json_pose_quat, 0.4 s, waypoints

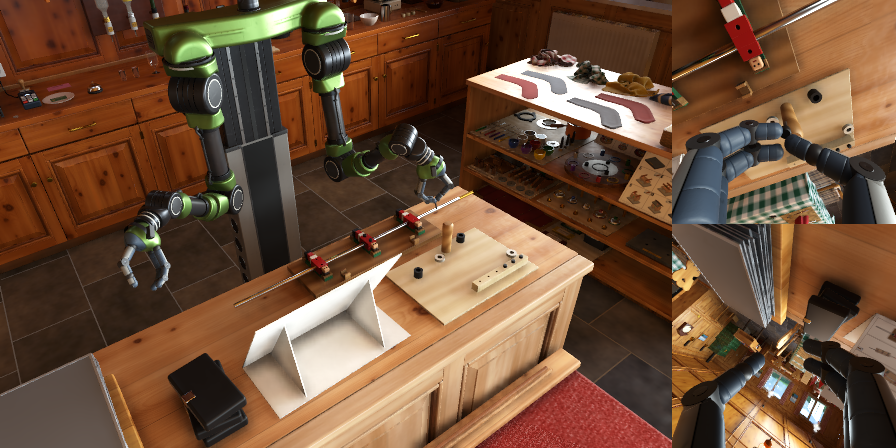R 434 -556 1146, 77 -32 -55, -9 80 -60, 41, tips 0 -30 145, 12 29 147, -12 29 147. L 492 337 1042, 22 3 -97, 44 89 13, 1, tips 0 9 129, 12 -10 131, -12 -7 130. Base. Camera 1503 -664 1967, -69 43 -58, 56 83 -6
{"right": {"position": [0.434, -0.556, 1.146], "rotation": [0.393, -0.174, 0.863, -0.267], "gripper": 0.041, "thumb": [0.000, -0.030, 0.145], "index": [0.012, 0.029, 0.147], "middle": [-0.012, 0.029, 0.147]}, "left": {"position": [0.492, 0.337, 1.042], "rotation": [0.104, 0.235, 0.966, 0.043], "gripper": 0.001, "thumb": [0.000, 0.009, 0.129], "index": [0.012, -0.010, 0.131], "middle": [-0.012, -0.007, 0.130]}, "base": [0.000, 0.000, 0.000]}

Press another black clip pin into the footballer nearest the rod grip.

{"right": {"position": [0.435, -0.556, 1.146], "rotation": [0.392, -0.174, 0.862, -0.268], "thumb": [0.000, -0.030, 0.146], "index": [0.012, 0.028, 0.147], "middle": [-0.012, 0.028, 0.147]}, "left": {"position": [0.397, 0.328, 0.992], "rotation": [0.018, 0.104, 0.994, 0.002], "thumb": [0.000, 0.008, 0.128], "index": [0.012, -0.008, 0.130]}}
